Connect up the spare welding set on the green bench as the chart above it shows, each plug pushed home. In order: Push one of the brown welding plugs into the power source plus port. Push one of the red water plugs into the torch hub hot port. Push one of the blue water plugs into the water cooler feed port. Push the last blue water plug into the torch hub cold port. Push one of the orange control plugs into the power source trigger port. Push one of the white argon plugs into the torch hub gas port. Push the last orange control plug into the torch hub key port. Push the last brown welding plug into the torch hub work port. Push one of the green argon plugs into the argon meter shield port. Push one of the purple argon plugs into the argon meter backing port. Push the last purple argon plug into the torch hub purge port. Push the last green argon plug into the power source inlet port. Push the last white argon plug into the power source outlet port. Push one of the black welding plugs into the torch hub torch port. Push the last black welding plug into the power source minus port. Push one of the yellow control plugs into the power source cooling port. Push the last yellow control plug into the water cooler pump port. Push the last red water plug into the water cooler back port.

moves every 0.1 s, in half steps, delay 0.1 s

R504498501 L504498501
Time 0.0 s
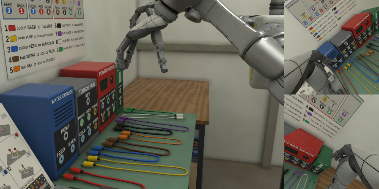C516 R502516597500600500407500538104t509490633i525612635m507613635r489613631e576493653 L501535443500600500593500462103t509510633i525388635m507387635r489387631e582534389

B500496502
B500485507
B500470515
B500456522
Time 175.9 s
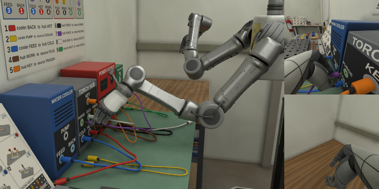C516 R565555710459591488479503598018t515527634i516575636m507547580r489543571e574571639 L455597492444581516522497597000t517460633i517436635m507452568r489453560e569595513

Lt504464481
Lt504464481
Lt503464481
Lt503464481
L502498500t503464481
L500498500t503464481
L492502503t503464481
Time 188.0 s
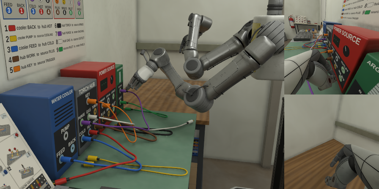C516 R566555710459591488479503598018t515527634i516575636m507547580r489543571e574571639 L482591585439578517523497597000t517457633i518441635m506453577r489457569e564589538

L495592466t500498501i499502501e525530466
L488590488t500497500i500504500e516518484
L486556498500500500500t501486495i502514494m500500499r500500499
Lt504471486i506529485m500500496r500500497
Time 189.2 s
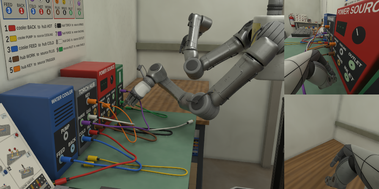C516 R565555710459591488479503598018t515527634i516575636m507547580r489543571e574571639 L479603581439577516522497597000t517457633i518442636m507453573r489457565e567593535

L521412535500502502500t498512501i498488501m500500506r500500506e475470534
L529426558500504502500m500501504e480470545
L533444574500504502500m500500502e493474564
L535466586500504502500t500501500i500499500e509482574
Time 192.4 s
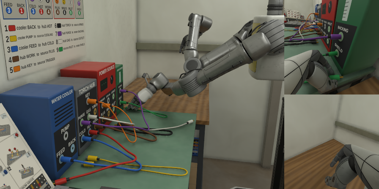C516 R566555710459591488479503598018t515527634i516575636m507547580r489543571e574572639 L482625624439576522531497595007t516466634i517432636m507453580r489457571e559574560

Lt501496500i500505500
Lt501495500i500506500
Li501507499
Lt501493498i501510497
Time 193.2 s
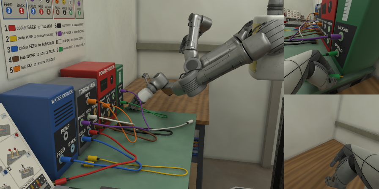C516 R566555710459591488479503598018t515527634i516575636m507547580r489543571e574572639 L482625624439576523531497595000t517461634i517437636m507453577r489456568e559574560

Lt505461479i508540477m500500497r500500497
Lt505461479m500500497r500500497
Lt505461479m500500497r500499497
Lt505461479m500500497r500499497
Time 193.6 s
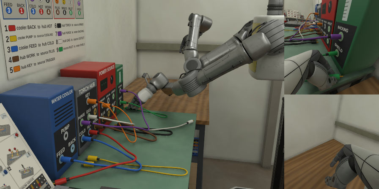C516 R566555710459591488479503598018t515527634i516575636m507547580r489543571e574572639 L482625624439576523531497595000t517460634i517436636m507452573r489456564e559574560

L507484495t505462479m500500497r500499497
L517456491t505462479m500500497
L517446491t505461479m500500497r500499498
L511468494t505461479m500499497
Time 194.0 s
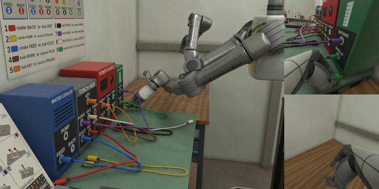C516 R565555710459591488479503598018t515527634i516575636m507547580r489543571e574571639 L485619623439576523531496595000t517460634i517436636m507452570r489455561e557574556

Lt505461479r500498499
Lt504464481i507538479
L502496498t503471487i506531485m500500499r500499499
Lt502479492i504524491m500499498r499499498
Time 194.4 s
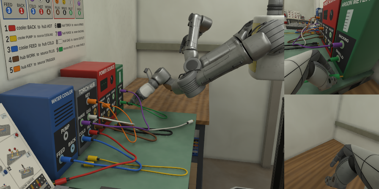C516 R566555711459591488479503598018t515527634i516575636m507547580r489543571e574571639 L485618623439576523531497595001t517461634i517437636m507451567r489453560e556574556

Lt501481493i503520492m500500499r500500499
L502498498t502481493i504521492
Lt502481493
L502494498t502480493m500500501r500500501
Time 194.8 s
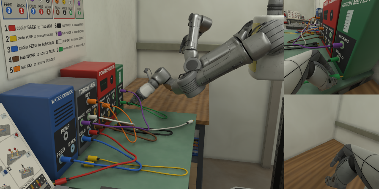C516 R566555710459591488479503598018t515527634i516575636m507547580r489543571e574571639 L485618623439576523531497595001t517461634i518436636m507451567r489453559e556574556

L507458495t501480493
L513418490t502480493e476478485
L514394488500498500500t502478492i502523491e469468484
L512390484t503474489i503527488e470464486
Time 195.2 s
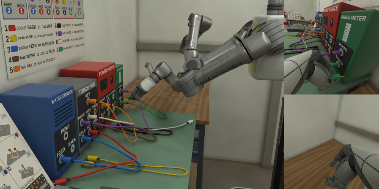C516 R566555710459591488479503598018t515527634i516575636m507547580r489543571e574571639 L487601621439576523531496595001t517462634i517437636m507451567r489453560e552571553

L508402471t503470487i505530486e499504490
L501418449500498500500t504465483i507535482e552564511
L492450418498494498500t505462480i508538479e567584504
L485480395498490498500t505460479i508540477e545564479
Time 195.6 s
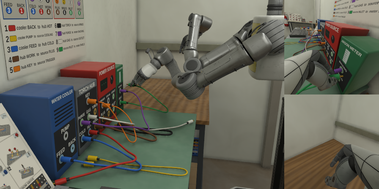C516 R566555711459591488479503598018t515527634i516575636m507547580r489543571e574571639 L487587612440577522530496595001t517461634i517437636m507451567r489453560e559579552

L480496388498490500500t505461479e521544452
L477504386498492500500t505461479e510532442
L479522396498492500500t505461479
L483544410498492500500t505462479i508541476
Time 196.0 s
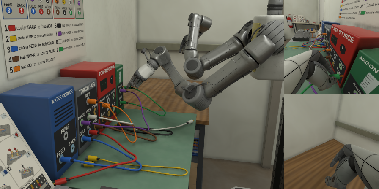C516 R565555710459591488479503598018t515527634i516575636m507547580r489543571e574571639 L482589589440578519525496597000t517460634i517436636m507451567r489453560e562587540

L491572437t505462480i508540477
L495592466t503469486i506534483m500500499e525532466
L488592490t502475490i505528488r500500499e518520485
L474574500t503471487i506532485e504504501
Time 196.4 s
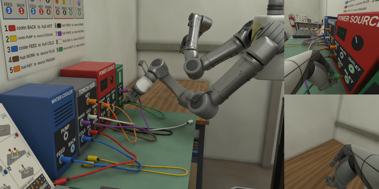C516 R566555710459591488479503598018t515527634i516575636m507547580r489543571e574572639 L479608581439578516522497597001t517461634i517437636m507451567r489453559e567593533

L476544503t504466484i507535482
L490516501t505462481i508538479m500500501r500500501
Lt505461479i509540477
Lt503468485i506533483
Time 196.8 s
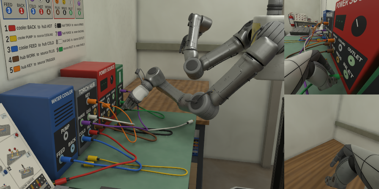C516 R565555710459591488479503598018t515527634i516575636m507547580r489543571e574571639 L477612581439578516522497597000t517461634i517437636m507451567r489453560e567593533

Lt502476490i505526489m500500499r500500499
Lt501481493i503520492
Lt501481493
L500498500t502481493
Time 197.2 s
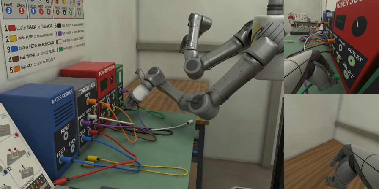C516 R566555710459591488479503598018t515527634i516575636m507547580r489543571e574571639 L477612581439578516522497597001t517461634i517437636m507451566r489453559e567593533

Lt502480493m500500501r500500501
L502498500t502480492
Lt502480492
Lt501480492
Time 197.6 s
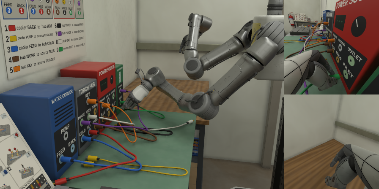C516 R566555710459591488479503598018t515527634i516575636m507547580r489543571e574571639 L477612582439578516522497597001t517462634i517437636m507451567r489453560e567593534

Lt501480492
Lt501480493
Lt501480493
L500498498t501480492
L492498497t501480492
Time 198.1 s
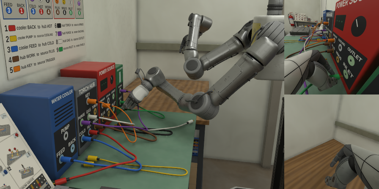C516 R566555710459591488479503598018t515527634i516575636m507547580r489543571e574571639 L476612582439578516522497597001t516462634i517437636m507451567r489453560e567593534

L485496496t501480492
L486496498t501480493
L490498499t501480493
L492498501t501480493
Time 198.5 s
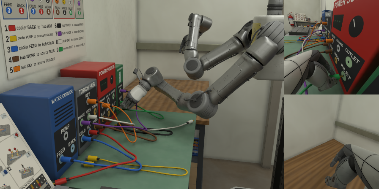C516 R566555710459591488479503598018t515527634i516575636m507547580r489543571e574571639 L473612581439578516522497597001t516462634i517437636m507451567r489453560e566592534

L492496501500500500500t501479493
Lt501479493
Lt501478491i504522491
Lt502474489i505526489
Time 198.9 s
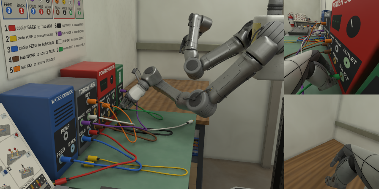C516 R566555710459591488479503598018t515527634i516575636m507547580r489543571e574571639 L472612582439578516522497597001t517462634i517437636m507451567r489453560e565591535

Lt503470486i506530486
L500500500t503465483i507535482
L494500503t504462480i508538478
L493498505t503471487i506530486
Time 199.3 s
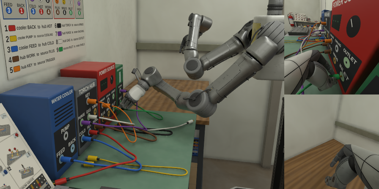C516 R566555710459591488479503598018t515527634i516575636m507547580r489543571e574571639 L472612582439578516522497598000t517461634i517437636m507451567r489453560e565591535

L492498503t500491497i501509497
Lt500501500i500499500
Lt500501500
Lt500501500
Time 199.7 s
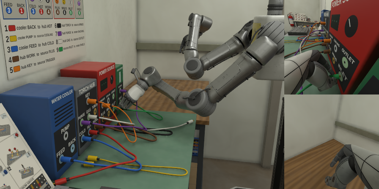C516 R566555710459591488479503598018t515527634i516575636m507547580r489543571e574571639 L471612582439578516522497597003t516463634i517435636m507451567r489453560e564590536

Li500499500
Lt500503500i500497500
Lt499504500i499495500
Li499497500
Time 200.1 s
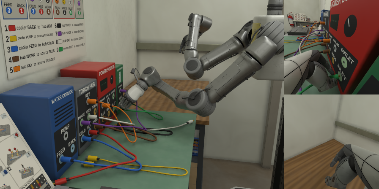C516 R566555710459591488479503598018t515527634i516575636m507547580r489543571e574571639 L471612582439578516522497597007t516466634i517432636m507451567r489453560e564590536

Lt500501500m500500502r500501502
Lm500502504r500503506
L504502499i500501499m499502508r500503507
L504504499t500498500i501505499m499501511r500502509
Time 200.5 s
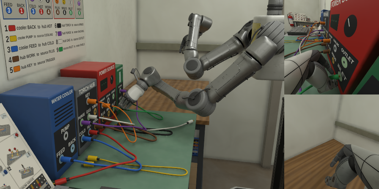C516 R566555710459591488479503598018t515527634i516575636m507547580r489543571e574571639 L471612582439578516522497597008t516467634i516431636m507453572r489456565e564590536

Lt501496500i501507499
Li501505500
Lt500499500i500502500
Lt501485495i502515495m500500499r500500499
Lt503470487i505529486m500500496r500500497
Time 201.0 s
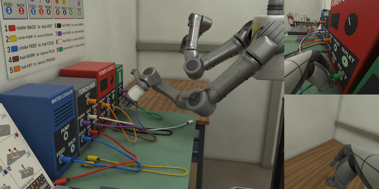C516 R566555710459591488479503598018t515527634i516575636m507547580r489543571e574571639 L471613583439578516522497597003t516464634i517436635m507453580r489456571e565591536

L500498498t505461480i508537478
L496498501t505463481m500500497r500500497
L490498501t504462481i507537479m500500497r500500497
L484498502t505462481m500500497r500500497
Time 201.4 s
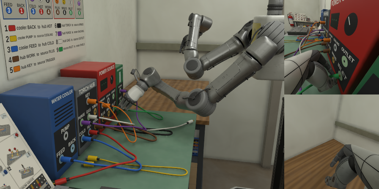C516 R566555710459591488479503598018t515527634i516575636m507547580r489543571e574571639 L471613583440578516522497598001t517462633i517438635m507452576r489456567e564590537

L480498503t505462481m500500497r500500497
Lt505462481m500500497r500499497
Lt505462481m500500497r500499497
L498500500t505462481m500500497r500499497
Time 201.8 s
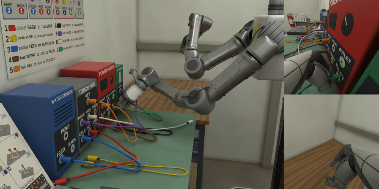C516 R566555710459591488479503598018t515527634i516575636m507547580r489543571e574572639 L469612583440578516522497597001t517462633i517438635m507452571r489455563e563589537

L504500497t505462481m500500497
Lt505463481m500500497r500499498
Lt504463481m500499498
L502500500t504463481r500498499
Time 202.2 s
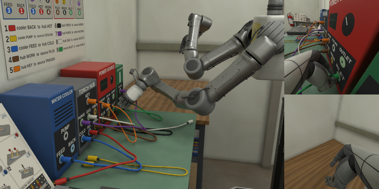C516 R565555710459591488479503598018t515527634i516575636m507547580r489543571e574572639 L469613583439578516522497597001t517462633i518438635m507452568r489454560e564590537

Lt504463481
Lt503473489i505527487
Lt500492497i501509497r500501500
Lt500501500i500499500
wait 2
